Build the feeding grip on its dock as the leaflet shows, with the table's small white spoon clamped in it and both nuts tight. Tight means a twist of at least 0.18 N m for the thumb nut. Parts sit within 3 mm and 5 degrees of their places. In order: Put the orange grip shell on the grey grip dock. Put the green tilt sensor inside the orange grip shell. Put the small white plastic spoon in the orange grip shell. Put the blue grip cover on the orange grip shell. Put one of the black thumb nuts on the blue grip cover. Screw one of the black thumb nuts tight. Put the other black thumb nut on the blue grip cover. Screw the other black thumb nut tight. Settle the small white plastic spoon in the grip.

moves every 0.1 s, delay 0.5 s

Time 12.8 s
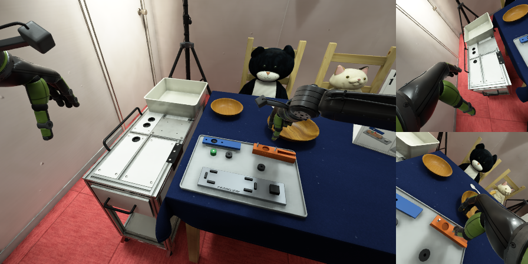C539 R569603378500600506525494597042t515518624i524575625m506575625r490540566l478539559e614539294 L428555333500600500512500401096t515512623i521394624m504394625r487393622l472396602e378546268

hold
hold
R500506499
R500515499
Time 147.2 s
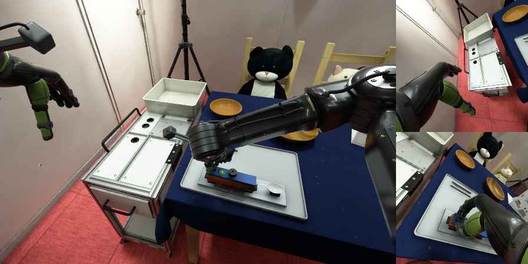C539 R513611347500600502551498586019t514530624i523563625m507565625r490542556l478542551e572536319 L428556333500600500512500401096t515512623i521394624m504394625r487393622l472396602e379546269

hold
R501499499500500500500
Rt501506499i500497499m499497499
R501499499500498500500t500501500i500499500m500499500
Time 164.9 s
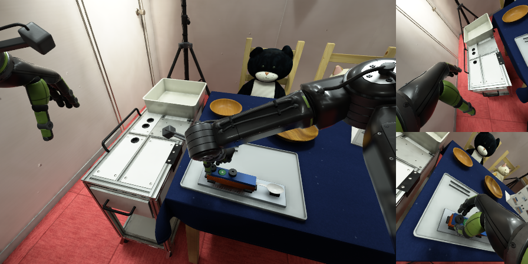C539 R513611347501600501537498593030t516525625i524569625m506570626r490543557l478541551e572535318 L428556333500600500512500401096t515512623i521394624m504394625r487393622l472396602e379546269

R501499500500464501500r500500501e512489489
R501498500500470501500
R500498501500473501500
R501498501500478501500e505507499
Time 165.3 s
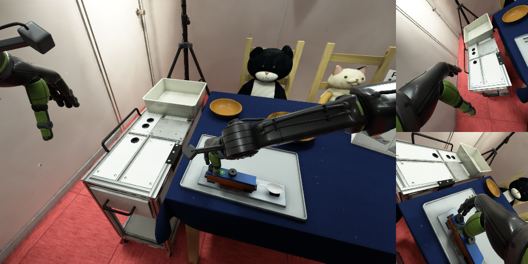C539 R513611347502600501465500594030t515524625i524569625m506570626r490540564l479539558e590534311 L428556333500600500512500401096t515512623i521394624m504394625r487393622l472396602e379546269

R501498501501488500500
hold
R500499499500500500500
hold
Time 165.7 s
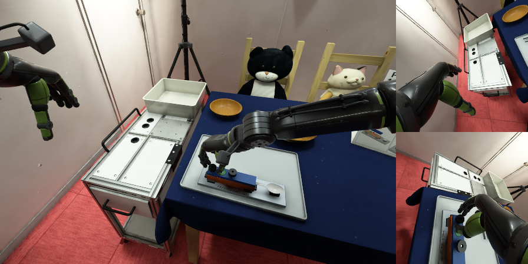C539 R513611347501600500423501563031t515524625i524569625m506570626r490540566l479539559e596531307 L428556333500600500512500401096t515512623i521394624m504394625r487393622l472396602e379546269

hold
Rt500506500i500495500m500494500
hold
Ri500495500m500494500
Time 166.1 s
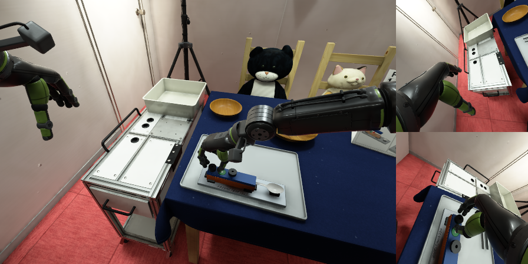C539 R513611347501600501414500551031t515524625i524569625m506570626r490540566l479539559e597532306 L428555333500600500512500401096t515512623i521394624m504394625r487393622l472396602e379546269

Rt500500499i500495500m500495500
Rt500503499i500499500m500498499
Rt501512497i499496499m500495498r500500498l500501499
Rt502521494i498493497m499492496r500500497l500500497
Rt502523493i498491497m499490496l501500497
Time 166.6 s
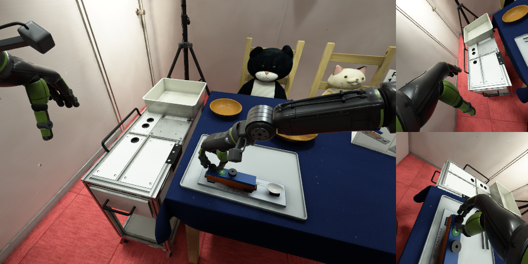C539 R513611347501600500414501551022t515528625i524565625m506565626r490540566l479539559e597532306 L428555333500600500512500401096t515512623i521394624m504394625r487393622l472396602e379546269

R500500499500504500500i499490497m499489495r500500497l501501497e501501500
R501500498500514500500r500500497l501501497e502506501
R501500498500523500500e504514502
R501500499500529500500i498490497r500500497l500500498e502522505
R501500500500537500500
R501500500501543500500t505520493r500501497l500500498
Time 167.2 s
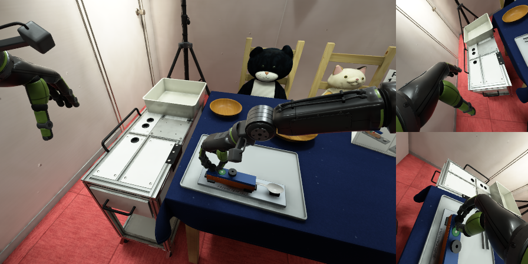C539 R513611347501600500414501551019t515530624i523564625m506564625r490540563l479539557e597532306 L428555333500600500512500401096t515512623i521394624m504394625r487393622l472396602e379546269

R501500500501545500500
R501500499500546500500
R501500499500546500500r499501498l500501499
R501499500500542500500e462500515
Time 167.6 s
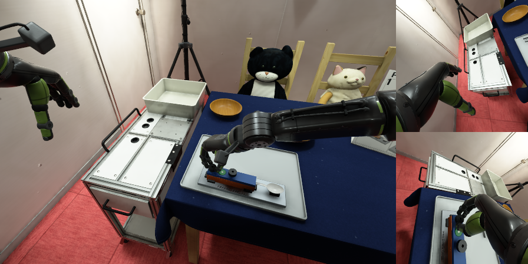C539 R513611347501600500438500579017t513531624i524563625m506563625r490540560l479540554e598539308 L428556333500600500512500401096t515512623i521394624m504394625r487393622l472396602e379546269

R501499499500525499500t510519494m500487495
R502499499500509499500r500502499l500501499
hold
Rt513519494
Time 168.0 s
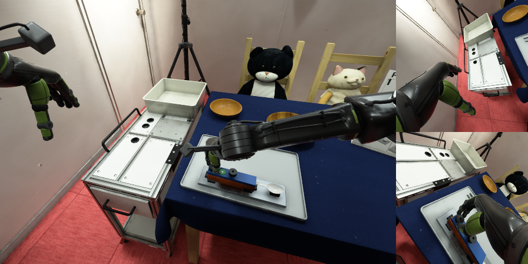C539 R513611347500600501500499600017t511532623i524562625m506564625r490541557l479540552e585541316 L428556333500600500512500401096t515512623i521394624m504394625r487393622l472396602e379546269

R501499499500499500500t509514496i498494498m499491496
R501499499500496500500t502504499i499498499m500497499r500499500
R501498499500494500500t499499500i500501500m500501500
R501498499500496500500t499497500i500503500m500503500
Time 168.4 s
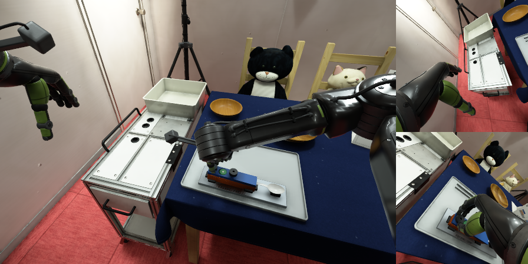C539 R513611347501600502530498595017t509532623i524561625m506565626r490542556l478541551e579540317 L428556333500600500512500401096t515512623i521394624m504394625r487393622l472396602e379546269

Rt500495500i500505500m500505500r500500501l500499501
R501499499t503493500i500508500m500506499r500499504l500499503
Rt504494500i499507500m500504499l501497504
Rt504497501i499504501m500501500r500498507l501499505
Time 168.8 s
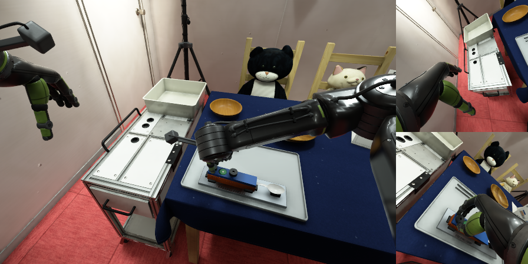C539 R513611347501600502528498596018t510531624i524562625m506565626r490543556l478542550e579540317 L428555333500600500512500401096t515512623i521394624m504394625r487393622l472396602e379546269

R501495499t503505500i499496500m500496500r500499507l501499507
R501486499i500496500m500491500
R506481498500499500500i500494500m500495500l500500503
R516483494500497500500t501504500i500496500m500495500
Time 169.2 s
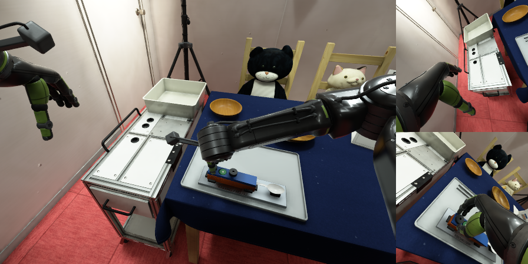C539 R513611347501600502524498597028t510526624i524567625m506570625r490542557l478541551e580540317 L428555333500600500512500401096t515512623i521394624m504394625r487393622l472396602e379546269

R529488490500496501500i500495500e532494484
R542493486500495501500e544497476
R549496484500495500500e552502469
R551497483500494500500t501505499i500497499m500497499r500500498l500500498e553508462
